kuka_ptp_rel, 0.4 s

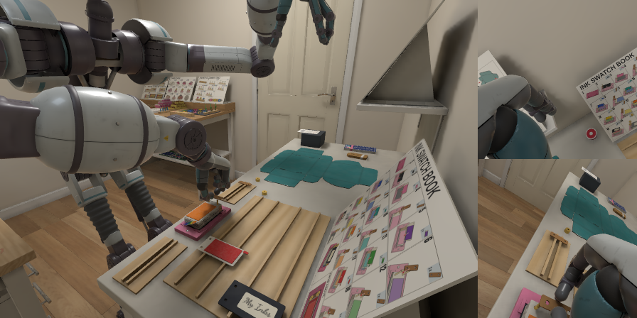R joints 100 44 -103 120 76 -40 -8, 513 13 59, 0 -1 -100, 8 100 -1, 3, tips 24 40 134, 27 70 136, 8 56 79. L joints 103 53 -46 118 68 -105 51, 660 240 495, 0 0 -100, -100 0 0, 119, tips 22 14 152, 30 -130 154, 6 -130 154. Torso joints 483. Base. Camera 906 -455 412, -51 78 -36, 84 54 -2

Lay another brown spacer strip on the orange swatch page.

R: PTP_REL {A1 0.12, A2 0.03, A3 -1.01, A4 0.39, A5 -1.60, A6 0.47, A7 1.09}
R: GRIP(0.0)
